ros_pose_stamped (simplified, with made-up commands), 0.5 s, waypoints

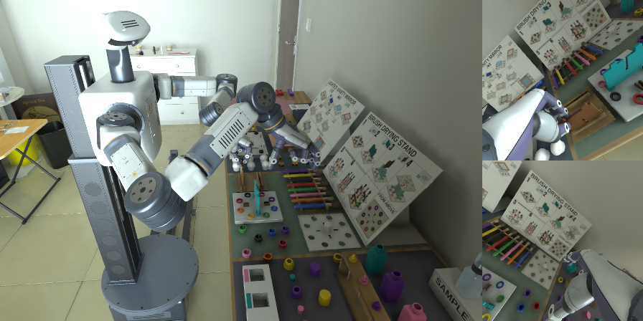R 556 -335 257, 0 0 -100, 100 0 0, 96, tips 15 -12 123, 24 105 124, 6 106 125, -10 40 66, -22 39 60. L 441 -15 84, 0 0 -100, -100 0 0, 0, tips 15 -38 124, 24 -53 126, 6 -53 126, -10 -40 62, -21 -40 56. Base. Camera 370 -1020 680, 6 86 -51, 100 -7 -1
right_pose: {position: {x: 0.5560, y: -0.3345, z: 0.2567}, orientation: {x: -0.707, y: -0.707, z: 0.000, w: 0.000}}
right_gripper: {position: 0.0960}
right_thumb: {thumb_x: 0.0150, thumb_y: -0.0123, thumb_z: 0.1230}
right_index: {index_x: 0.0237, index_y: 0.1054, index_z: 0.1243}
right_middle: {middle_x: 0.0060, middle_y: 0.1063, middle_z: 0.1253}
right_ring: {ring_x: -0.0103, ring_y: 0.0401, ring_z: 0.0665}
right_little: {little_x: -0.0216, little_y: 0.0391, little_z: 0.0599}
left_pose: {position: {x: 0.4408, y: -0.0155, z: 0.0843}, orientation: {x: -0.708, y: 0.706, z: -0.001, w: 0.001}}
left_gripper: {position: 0.0002}
left_thumb: {thumb_x: 0.0152, thumb_y: -0.0377, thumb_z: 0.1240}
left_index: {index_x: 0.0237, index_y: -0.0530, index_z: 0.1256}
left_middle: {middle_x: 0.0059, middle_y: -0.0527, middle_z: 0.1257}
left_ring: {ring_x: -0.0095, ring_y: -0.0404, ring_z: 0.0620}
left_little: {little_x: -0.0210, little_y: -0.0399, little_z: 0.0562}
base: {forward: 0.0000, left: 0.0000, turn_left: 0.000}

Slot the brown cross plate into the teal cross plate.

right_pose: {position: {x: 0.5558, y: -0.3346, z: 0.2568}, orientation: {x: -0.707, y: -0.707, z: 0.000, w: 0.000}}
right_thumb: {thumb_x: 0.0149, thumb_y: -0.0120, thumb_z: 0.1231}
right_middle: {middle_x: 0.0054, middle_y: 0.1063, middle_z: 0.1253}
right_ring: {ring_x: -0.0104, ring_y: 0.0402, ring_z: 0.0671}
right_little: {little_x: -0.0213, little_y: 0.0392, little_z: 0.0599}
left_pose: {position: {x: 0.4468, y: -0.0322, z: 0.1494}, orientation: {x: -0.620, y: 0.785, z: 0.000, w: 0.000}}
left_gripper: {position: 0.0000}
left_thumb: {thumb_x: 0.0162, thumb_y: -0.0527, thumb_z: 0.1191}
left_index: {index_x: 0.0222, index_y: -0.0455, index_z: 0.1230}
left_middle: {middle_x: 0.0052, middle_y: -0.0441, middle_z: 0.1222}
left_ring: {ring_x: -0.0100, ring_y: -0.0409, ring_z: 0.0578}
left_little: {little_x: -0.0213, little_y: -0.0410, little_z: 0.0524}
